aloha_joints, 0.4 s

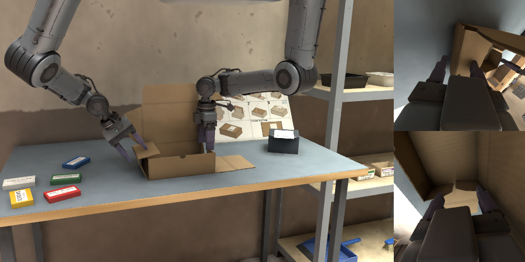R joints 3 5 -19 84 -45 -83 -26, 395 -110 84, 2 0 -100, 100 -1 2, 79. L joints 13 31 -35 76 -63 -18 89, 386 144 78, 0 -56 -83, -1 -83 56, 57. Torso joints 648. Base. Camera -779 305 467, 92 -30 -26, -31 -95 0
[0.236, 0.542, -0.615, 1.334, -1.092, -0.309, 1.557, 0.61, 0.055, 0.081, -0.326, 1.467, -0.785, -1.440, -0.456, 0.84, 0.648, 0.000, 0.000, 0.000]

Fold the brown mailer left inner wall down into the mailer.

[0.233, 0.533, -0.622, 1.342, -1.087, -0.328, 1.567, 0.52, 0.051, 0.091, -0.341, 1.447, -0.777, -1.424, -0.455, 0.86, 0.647, 0.000, 0.000, 0.000]
